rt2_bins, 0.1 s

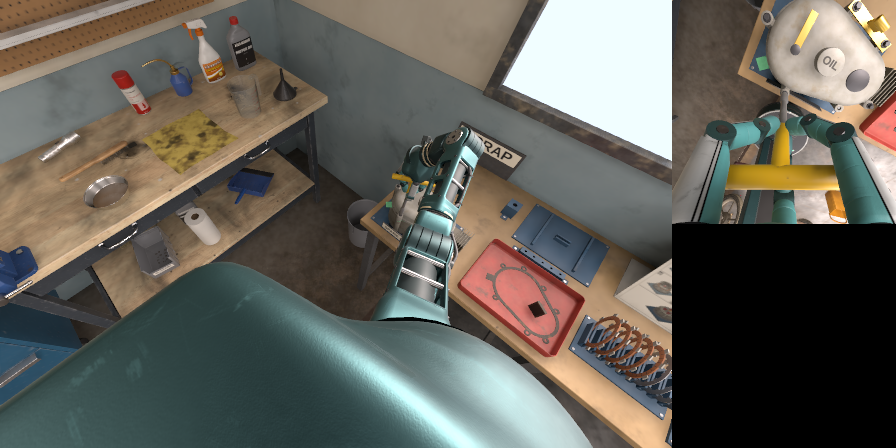R 583 258 242, 0 3 -100, -1 -100 -3, 7, tips 0 -14 150, 9 5 149, -10 6 149. Base. Camera 78 49 889, 36 37 -86, 72 -69 0

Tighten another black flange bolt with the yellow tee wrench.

0 128 128 127 128 128 124 209 128 128 128 129 128 128 128 128 128 128 128 128
